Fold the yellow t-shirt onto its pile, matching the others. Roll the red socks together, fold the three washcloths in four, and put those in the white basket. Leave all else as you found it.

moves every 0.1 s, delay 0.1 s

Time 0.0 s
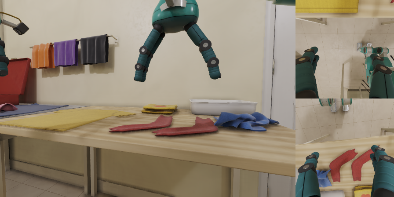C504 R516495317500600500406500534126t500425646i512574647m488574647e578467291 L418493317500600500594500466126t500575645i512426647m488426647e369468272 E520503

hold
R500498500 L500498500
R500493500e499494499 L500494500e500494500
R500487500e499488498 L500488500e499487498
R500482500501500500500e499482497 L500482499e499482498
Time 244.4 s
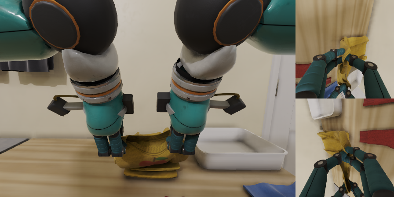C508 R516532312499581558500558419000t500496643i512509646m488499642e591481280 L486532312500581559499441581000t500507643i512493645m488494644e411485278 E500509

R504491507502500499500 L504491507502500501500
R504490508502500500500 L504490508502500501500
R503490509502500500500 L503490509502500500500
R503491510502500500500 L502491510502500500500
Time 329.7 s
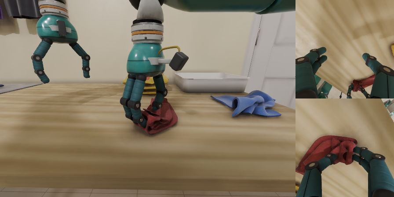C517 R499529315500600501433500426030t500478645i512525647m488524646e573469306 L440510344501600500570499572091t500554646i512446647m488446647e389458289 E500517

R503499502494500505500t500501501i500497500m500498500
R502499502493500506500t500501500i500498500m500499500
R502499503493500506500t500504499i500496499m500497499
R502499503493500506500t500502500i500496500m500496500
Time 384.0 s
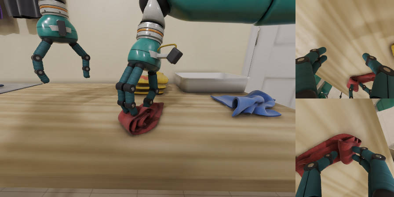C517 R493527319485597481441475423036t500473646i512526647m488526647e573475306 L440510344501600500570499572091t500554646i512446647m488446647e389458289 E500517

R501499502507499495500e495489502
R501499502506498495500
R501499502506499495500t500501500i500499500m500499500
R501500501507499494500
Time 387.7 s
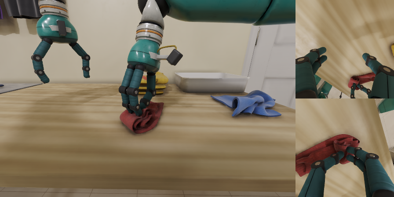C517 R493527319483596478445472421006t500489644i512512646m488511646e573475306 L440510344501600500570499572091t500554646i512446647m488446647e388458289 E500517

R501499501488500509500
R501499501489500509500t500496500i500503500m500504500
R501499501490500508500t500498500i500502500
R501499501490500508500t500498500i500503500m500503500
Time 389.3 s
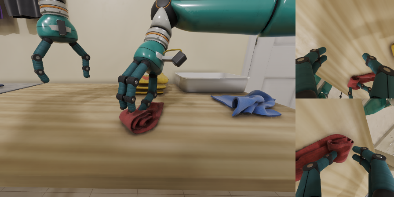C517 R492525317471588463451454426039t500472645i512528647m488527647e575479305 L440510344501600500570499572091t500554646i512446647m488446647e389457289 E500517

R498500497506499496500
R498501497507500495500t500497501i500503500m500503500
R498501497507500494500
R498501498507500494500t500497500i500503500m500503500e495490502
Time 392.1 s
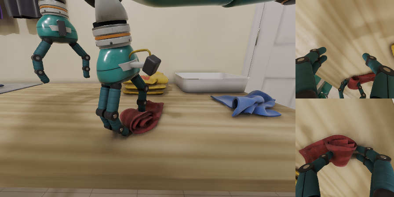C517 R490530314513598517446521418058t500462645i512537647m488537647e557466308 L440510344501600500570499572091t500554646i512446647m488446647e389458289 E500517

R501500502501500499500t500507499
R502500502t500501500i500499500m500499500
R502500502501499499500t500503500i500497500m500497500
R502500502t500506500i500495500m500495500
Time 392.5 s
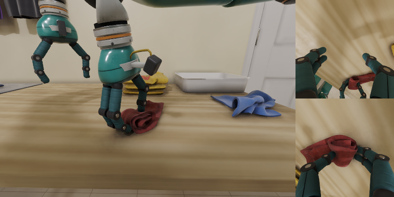C517 R490530315514598517446522419047t500468645i512532646m488532646e557466308 L440510344501600500570499572091t500554646i512446647m488446647e389458289 E500517

R501500502501500499500t500509498i500493499m500493499
R501500502501500499500t500508498i500493499m500493499
R502500502501499499500t500507499i500493499m500493499
R502500502501499499500t500504500m500496500
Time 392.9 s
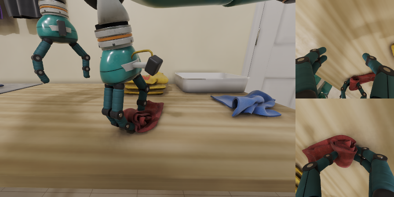C517 R491530316515597519447524418034t500475644i512527646m488526646e557465308 L440510344501600500570499572091t500554646i512446647m488446647e389458289 E500517

R502501502i500497500
R501500502t500500501
R502500502498499501500i500499501
R502499502497498502500t500498501i500500501
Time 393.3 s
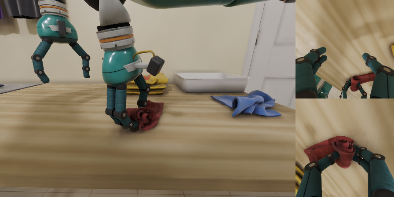C517 R492530317516597520448525418027t500479644i512523645m488523646e557465308 L440510344501600500570499572091t500554646i512446647m488446647e389458289 E500517

R502500503497499503500t500497501i500501501m500501501
R502500503497499503500t500496501i500502501m500502501
R502500503497499502500t500498501i500501501m500501501
R502499503496499502500
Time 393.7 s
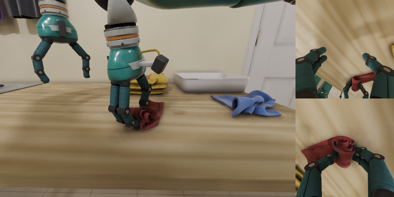C517 R493530318512598516449519416031t500476645i512524646m488524646e560466308 L440510344501600500570499572091t500554646i512446647m488446647e389458289 E500517

R502499503496499503500i500499500
R502500503496498503500t500504499i500496499m500497499
R502500502496498503500t500508498i500493498m500494499
R502499502495499504500t500509497i500492498m500493498
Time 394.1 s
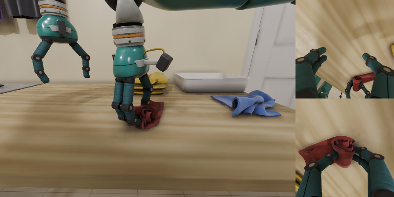C517 R493530319508599510450513414031t500475646i512524647m488524647e563467308 L440510344501600500570499572091t500554646i512446647m488446647e389458289 E500517

R502499503494499505500t500508498m500494499
R502499503493498505500i500495499m500495499
R502498503492498506500t500504499i500496499m500496499
R502498503492498507500t500503499i500496499m500496499
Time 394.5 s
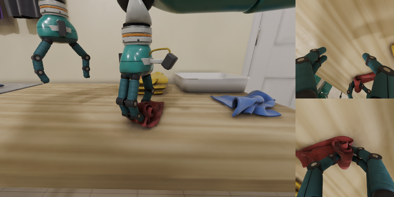C517 R494530320501600501452501412016t500484643i512517645m488517645e567469307 L440510344501600500570499572091t500554646i512446647m488446647e389458289 E500517

R502499503491498507500t500503500
R502499503491498507500m500497500
R503500504492499507500
R502500502495499505500t500501500i500498500m500499500
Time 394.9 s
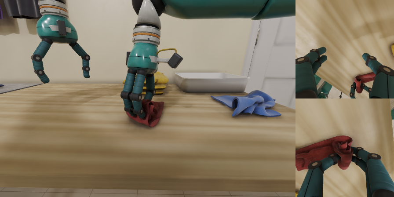C517 R495529321491599488455485412012t500486643i512515645m488515645e572472306 L440510344501600500570499572091t500554646i512446647m488446647e388458289 E500517

R500500500m500499500
Rt500499501i500500501m500500501
hold
Rt500499501
hold
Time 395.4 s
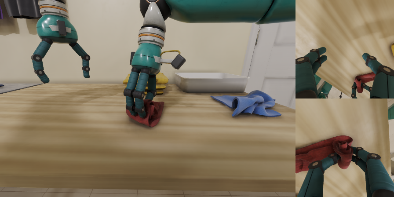C517 R495529321486598483457479412015t500484645i512516646m488516646e573473306 L440510344501600500570499572091t500554646i512446647m488446647e389458289 E500517

R500500500499500500500
R501499502494499500500t500499500m500500499
R502499504490498500500m500499500
R502499504488498502500i500500501m500500501
R502499504488498505500i500501500m500501500
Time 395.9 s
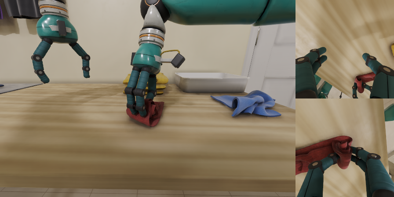C517 R495529322487596475458472414016t500483645i512516646m488516646e572474306 L440510344501600500570499572091t500554646i512446647m488446647e389458289 E500517

R502500503488499507500t500503499i500498499m500498499
R502500503488499507500t500507498i500495498m500495498
R502499504489498506500t500509497i500493498m500493498
R502500504490498506500
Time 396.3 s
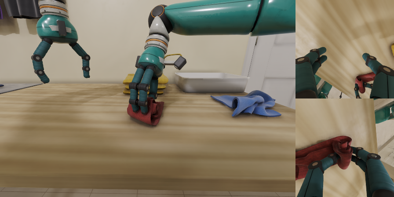C517 R496528323479588458463453420014t500485645i512515646m488515646e570478306 L440510344501600500570499572091t500554646i512446647m488446647e389458289 E500517

R501500503490499506500e495505500
R501500503490500506500t500505498
R502500503489499506500i500495498
R501500503489499507500
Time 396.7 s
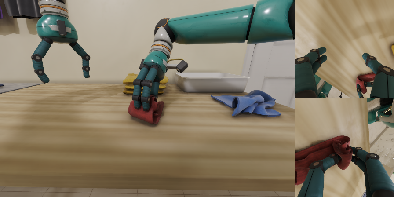C517 R497527324472578444469438428009t500487644i512513646m488513646e568481306 L440510344501600500570500572091t500554646i512446647m488446647e389458289 E500517

R501500503489499507500
R501500503491499506500i500495499
R501500503498499502500t500504499i500496499
R501499502505499497500t500503499m500497499
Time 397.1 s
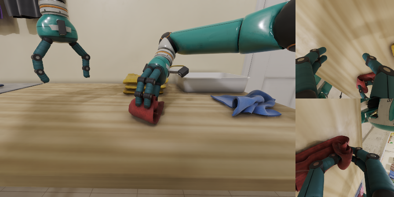C517 R497527325466565432477424439009t500488644i512513646m488513646e562484306 L440510344501600500570499572091t500554646i512446647m488446647e389457289 E500517

R501498502509500496500t500501500i500498499m500498499
R500499502509500496500t500497501i500501500m500501500
R500499502508500496500t500495502i500503501m500503501
R501499502508500496500t500494501i500505500m500505500
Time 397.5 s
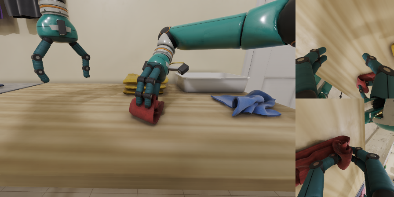C517 R497527326470573439475432431011t500486644i512514646m488514646e565482306 L440510344501600500570499572091t500554646i512446647m488446647e389457289 E500517

R501499502507499497500t500495501m500505501
R501498501506499497500t500495500i500504500m500504500
R500499502506500498500t500498500i500502500m500502500
R500499502506500498500t500498500i500502500m500502500e504492501
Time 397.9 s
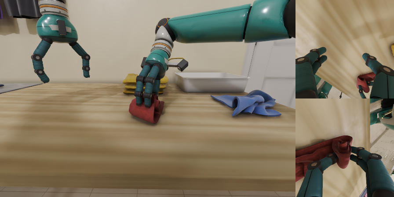C517 R498526327474582448472442423023t500479646i512519647m488520647e567479306 L440510344501600500570499572091t500554646i512446647m488446647e388457289 E500517

R501499502505499497500m500501500
R501499502505499498500t500499500i500502500m500502500
R501500502505499498500t500499500
R501499503504500498500t500498500i500502500m500502500
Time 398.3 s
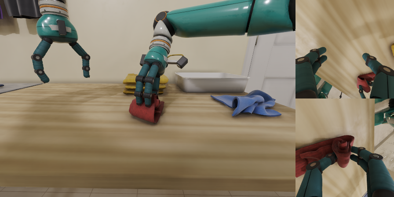C517 R498526328477586454471449419026t500478646i512521647m488521647e568477306 L440510344501600500570499572091t500554646i512446647m488446647e389457289 E500517

R501499502504500498500
R501499502504499499500
R500499503504499499500
R500499503504499498500
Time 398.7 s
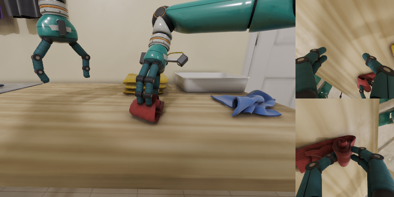C517 R499526330480589459470455416029t500476646i512522647m488523647e569475307 L440510344501600500570499572091t500554646i512446647m488446647e389457289 E500517

R501500502505499498500
R501500502505499498500i500501500m500501500
R501499503504499498500
R501499503504499498500
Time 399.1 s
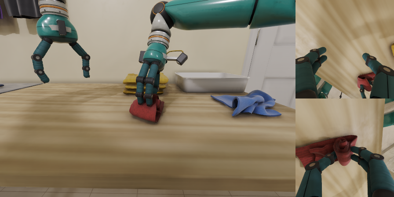C517 R499526331483592465471462412030t500476646i512523647m488523647e569474307 L440510344501600500570499572091t500554646i512446647m488446647e389457289 E500517

R501500502505499498500
R501500502505500498500
R500499502507500497500
R500499501509499496500
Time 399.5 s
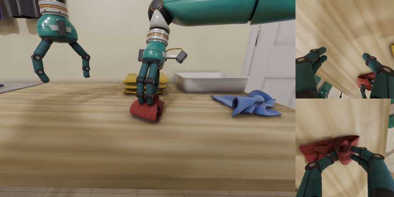C517 R500526332486595472470469410031t500476646i512524647m488524647e569472307 L440510344501600500570499572091t500554646i512446647m488446647e389457289 E500517

R500499501509499495500
R500499500509500495500
R499500500510500495500
R499499500510500495500e500490500
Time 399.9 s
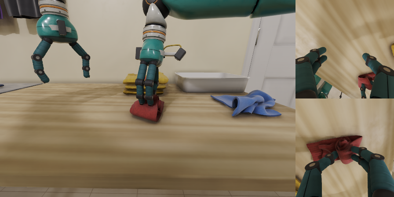C517 R500525333493599485470483406031t500476646i512524647m488524647e570470307 L440510344501600500570499572091t500554646i512446647m488446647e389457289 E500517

R500499500510500495500
R501500500510499495500
R500500500510499495500
R499499501510500495500t500499500
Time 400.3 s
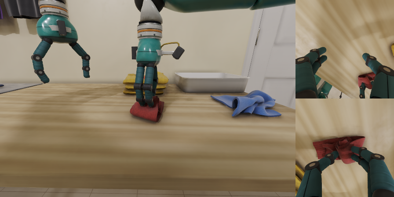C517 R500526333501600500470501405031t500476646i512524647m488524647e569466307 L440510344501600500570499572091t500554646i512446647m488446647e389458289 E500517

R500500500509500495500
R500500500509499495500
hold
hold
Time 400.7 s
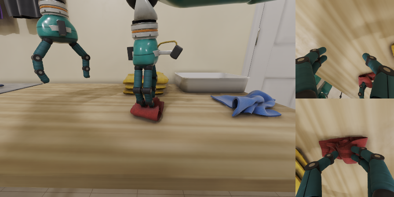C517 R500525334509598516472518406032t500475646i512524647m488524647e567464307 L440510344501600500570499572091t500554646i512446647m488446647e389458289 E500517

hold
hold
hold
R499500498504500498500t500501500i500499500m500499500
R499499497508500497500
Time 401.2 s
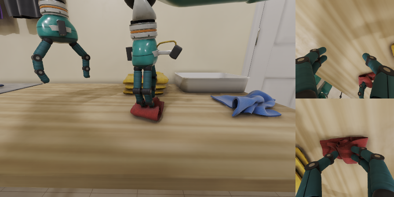C517 R500525334509598517472519406032t500475646i512524647m488524647e567464307 L440510344501600500570499572091t500554646i512446647m488446647e389458289 E500517

R498498496509500496500t500505499i500497499m500497499
R499499496509500495500t500501500i500499500m500499500
R499499497510500495500t500504499i500497499m500497499
R499499497509501496500t500502500i500497500m500498500
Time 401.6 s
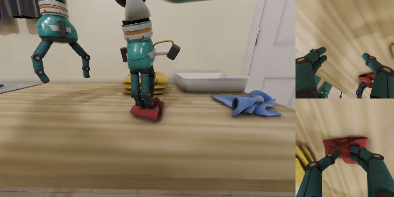C517 R499525332515594530474533409027t500478645i512522646m488522646e565462308 L440510344501600500570499572091t500554646i512446647m488446647e389458289 E500517

R499500498501500500500t500503499i500498500
R500501499492500504500t500502500i500498500m500498500
R501502500488500506500m500499500
R500503500486500507500t500504499i500497499m500497499
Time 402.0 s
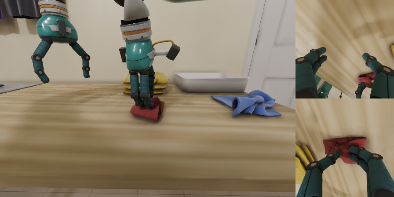C517 R499525332514595528473531409022t500481645i512520646m488520646e565462308 L440510344501600500570499572091t500554646i512446647m488446647e389458289 E500517

R501503501484500508500t500508498i500494499m500495499
R501502501484500508500m500494499e509506499
R501501501484499508500t500506498i500495499
R501499502484500509500t500504499i500496499m500496499
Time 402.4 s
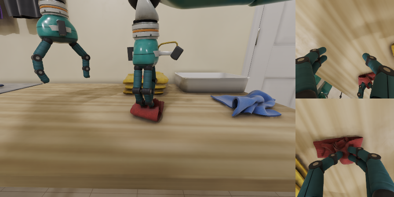C517 R499526331503600505471505405010t500487643i512515645m488515645e569465307 L440510344501600500570499572091t500554646i512446647m488446647e388458289 E500517

R502499502484500508500
R501499502485500508500t500500501i500499500m500499500
R501499502485500508500t500498501i500501501m500501501
R501499502486500507500t500494502i500504502m500504502
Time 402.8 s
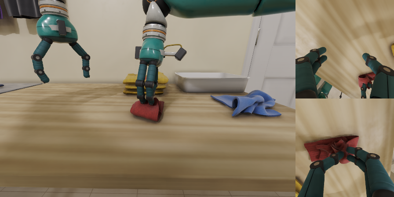C517 R499525331490598481471479407006t500489643i512512645m488513645e571469307 L440510344501600500570499572091t500554646i512446647m488446647e388457289 E500517

R501499502487500507500t500492502i500506502m500505502
R501499501487499506500t500492502i500506501m500506501
R501500501488499506500
R501500501489500506500t500496500i500504500m500504500
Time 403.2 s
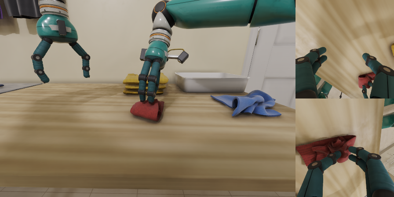C517 R500524332481590461475457413019t500481645i512518647m488518647e569473307 L440510344501600500570499572091t500554646i512446647m488446647e388457289 E500517

R501499501489500505500t500497500
R500499501491500504500t500496500i500503500m500503500
R499500499498500501500t500496500i500503500m500503500
R499500496505500498500t500496500i500504500m500504500e507494500
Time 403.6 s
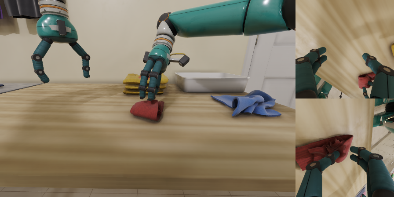C517 R499524332475583450478445419028t500477645i512522647m488522647e566477307 L440510344501600500570499572091t500554646i512446647m488446647e389457289 E500517

R499500496507500496500t500495500i500504500m500504500
R498499496507500496500t500494500i500504500m500504500
R498500496507501497500t500493500i500505500m500505500
R498499496506501497500t500493500
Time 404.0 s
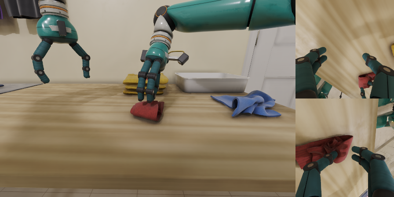C517 R499524330479588458476454415037t500472645i512526647m488526647e568474307 L440510344501600500570499572091t500554646i512446647m488446647e389458289 E500517

R499499496505500497500t500492500i500505500m500505500
R499500497505500497500t500493500i500505500m500505500
R498501497507500497500t500496500
R498502496509500496500t500499500i500504500m500504500
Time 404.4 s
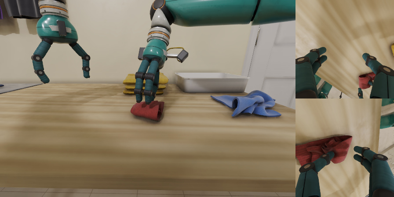C517 R499524329483593466473463411050t500464645i512531647m488531647e570473307 L440510344501600500570499572091t500554646i512446647m488446647e389458289 E500517

R499502496509500495500t500501500
R499502496509500495500t500499500i500504500m500504500
R498502497509500496500
R498502497508500496500t500497500i500504500m500504500
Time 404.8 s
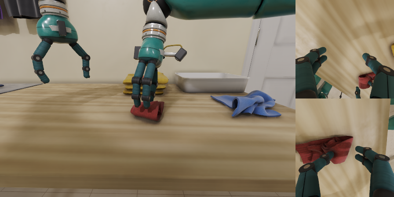C517 R498525327490597480472477407054t500463645i512535647m488535647e571470307 L440510344501600500570499572091t500554646i512446647m488446647e389458289 E500517

R499502496508500496500
R498502496508500496500
R499503498508500496500
R499503498508500496500e497492501
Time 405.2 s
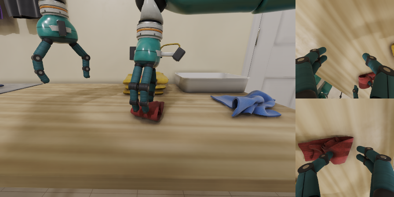C517 R497526326496600492471491405059t500461645i512538647m488538647e571469307 L440510344501600500570499572091t500554646i512446647m488446647e389458289 E500517

R500503499508500496500
R500503499508500495500
R499503499508500495500
R500504499509500496500t500499500i500501500m500501500
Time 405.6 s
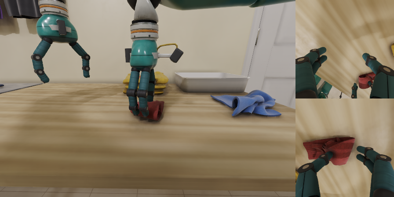C517 R497527326503600504471505404060t500461645i512538647m488538647e569465307 L440510344501600500570499572091t500554646i512446647m488446647e388457289 E500517

R500504499509500496500
R500503498508500496500m500502500
R499503498508500496500t500499500i500501500
R499504499507500496500m500501500
